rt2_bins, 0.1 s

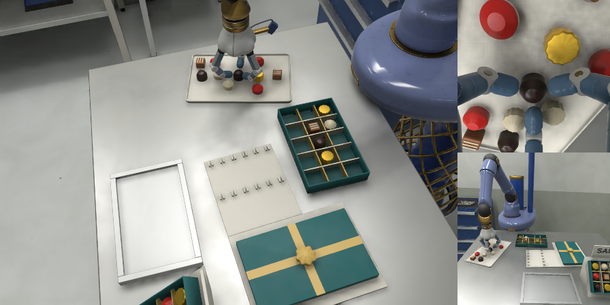R 508 -20 917, 0 0 -100, 30 95 0, 31, tips 0 -24 133, 20 12 133, -20 12 133. Camera 581 743 1657, -2 -58 -82, -99 12 -6

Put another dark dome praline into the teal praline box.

0 128 128 128 128 128 128 199 128 128 128 128 128 128 128 128 128
